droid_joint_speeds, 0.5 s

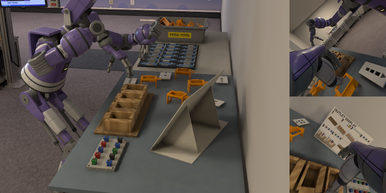R joints 121 61 -60 109 72 -92 43, 544 -263 244, 0 0 -100, 100 0 0, 96, tips 15 -12 123, 21 106 124, 4 106 125, -13 107 122. L joints 62 60 -7 104 122 -91 -66, 432 241 154, 11 -37 -92, 13 93 -35, 27, tips 15 -26 124, 24 -68 125, 6 -68 125, -10 -40 66. Torso joints 330. Base. Camera 1374 -1747 843, -39 83 -39, 90 43 0

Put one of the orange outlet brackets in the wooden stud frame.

[-0.01, 0.00, 0.00, 0.00, 0.00, 0.01, 0.00, 0.00, 0.000, 0.000, 0.000, 0.000, 0.000, 0.000, 0.000, 0.000, 0.000, 0.000, 0.000, 0.000, 1.02, -0.38, -1.08, -0.36, -0.04, -0.66, -0.55, 0.71, 0.000, 0.000, 0.000, 0.000, 0.000, 0.000, 0.000, 0.000, 0.000, 0.000, -0.003, 0.000, 0.003, 0.000, 0.000, 0.000]
